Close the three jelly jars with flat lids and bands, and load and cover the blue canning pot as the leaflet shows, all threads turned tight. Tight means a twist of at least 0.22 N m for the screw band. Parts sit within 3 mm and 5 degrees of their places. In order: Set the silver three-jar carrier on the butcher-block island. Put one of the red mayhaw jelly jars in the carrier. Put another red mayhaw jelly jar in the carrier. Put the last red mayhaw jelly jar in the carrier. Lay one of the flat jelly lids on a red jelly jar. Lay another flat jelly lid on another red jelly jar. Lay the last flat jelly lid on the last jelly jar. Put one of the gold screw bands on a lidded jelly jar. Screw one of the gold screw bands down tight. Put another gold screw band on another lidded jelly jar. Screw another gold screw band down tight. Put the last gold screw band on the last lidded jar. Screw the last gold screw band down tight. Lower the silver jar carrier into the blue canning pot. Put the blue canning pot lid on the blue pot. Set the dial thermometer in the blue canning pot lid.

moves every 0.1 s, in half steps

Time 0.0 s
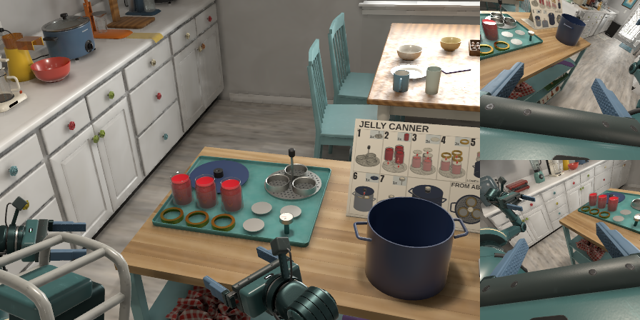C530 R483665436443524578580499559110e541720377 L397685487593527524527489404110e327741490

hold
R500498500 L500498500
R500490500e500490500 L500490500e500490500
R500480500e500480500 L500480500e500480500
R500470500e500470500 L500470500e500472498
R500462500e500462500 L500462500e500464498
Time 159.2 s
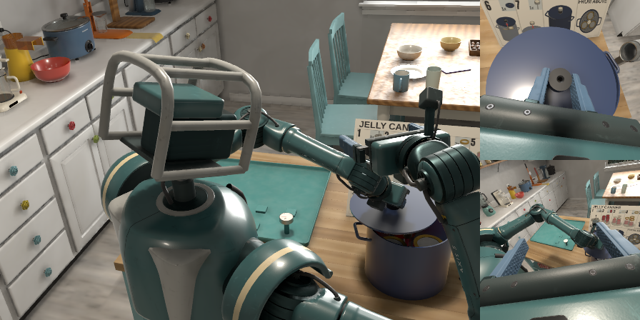C530 R547605444481524595598499520110e574660365 L582697521546571553575500434033e495644533

L553514483
L537518488
L520524494
L505526497
L498526500
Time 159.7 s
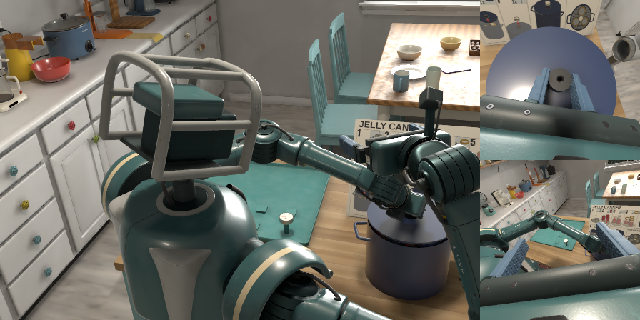C530 R547605444481524595598499520110e574660365 L591703518547571553575500434033e501649525

L498518500
L500510500
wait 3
L500500500500500500500
hold
hold
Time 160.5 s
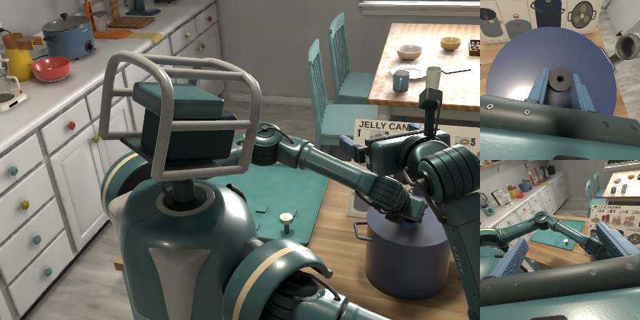C530 R547605444481524595598499520110e574660365 L591705519547571553575500434033e501650525

hold
L500498500
hold
hold
hold
L500500500500500500519
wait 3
L498496498
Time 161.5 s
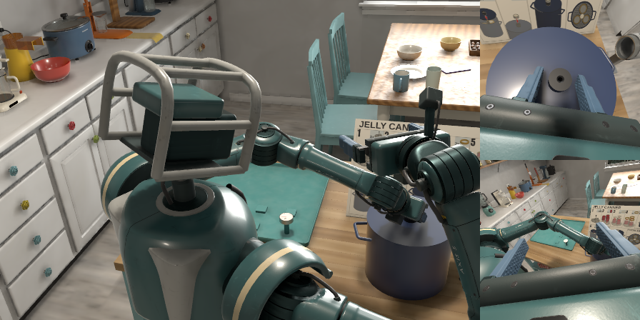C530 R547605444481524595598499520110e574660365 L591705519547571553575500434052e501650525

L493480492
L484464488
L471460494498500502500
L454468506497504503508
L432486522497506503500
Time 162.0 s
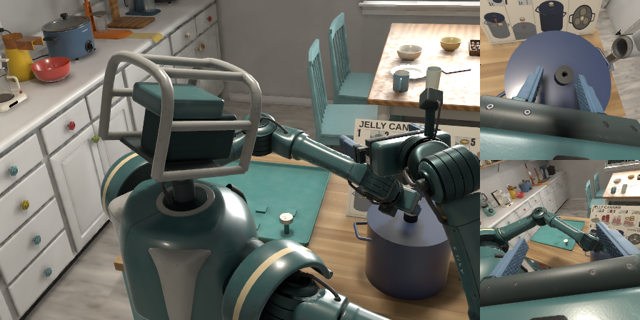C530 R547605444481524595598499520110e574660365 L584697517547572552574500433054e497645530

L415502535497508503500
L409514541497508503500
L408520545497508505500
L410526546495508505500
L412530546495508505500e418500558
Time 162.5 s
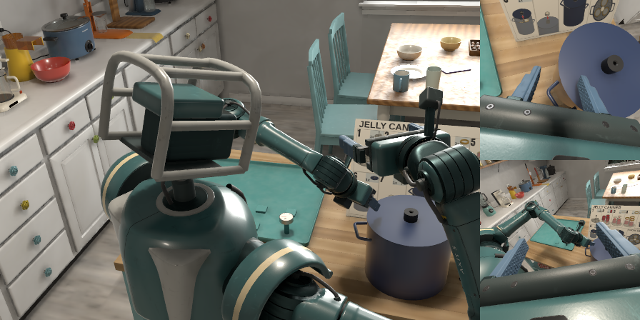C530 R547605444481524595598499520110e574660365 L560700528548575546569500427060e478644551

L414532547497508505500
L414532549497508505500
L414534549497508505500
L416536547497508505500
L416538547497508505500e396510528
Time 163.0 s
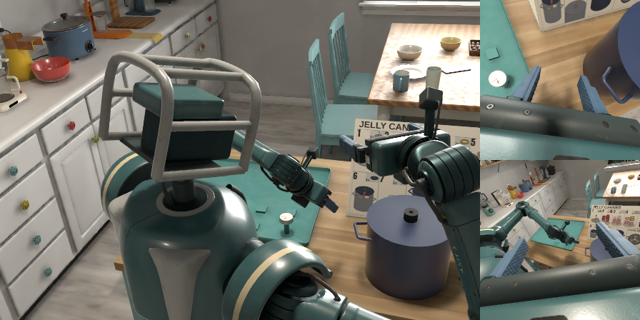C530 R547605444481524595598499520110e574660365 L537709541549578539563500422060e452647563

L417538549497508503500e393508520
L419538550497508503500e391512513
L422540548497508505500e397514504
L426542547497508505500e407512496
L434542547497508503500
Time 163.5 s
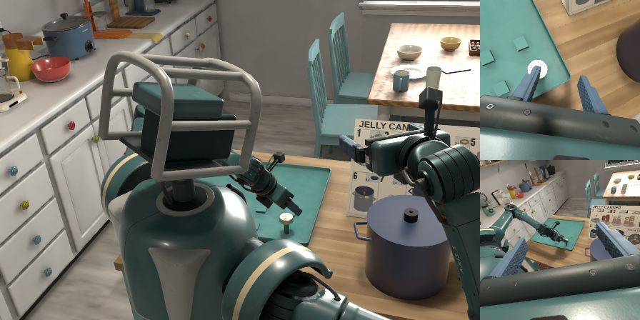C530 R547605444481524595598499520110e574660365 L516720554549581533556500417060e424650565

L451540538497506503500
L471534529
L488516516500502502500
hold
L500500500
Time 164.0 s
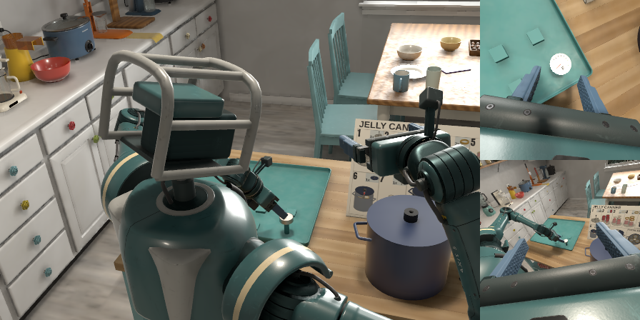C530 R547605444481524595598499520110e574660365 L508726560548582530553499415060e415652563

hold
L503504503
L513516507
L524530513
L527538516
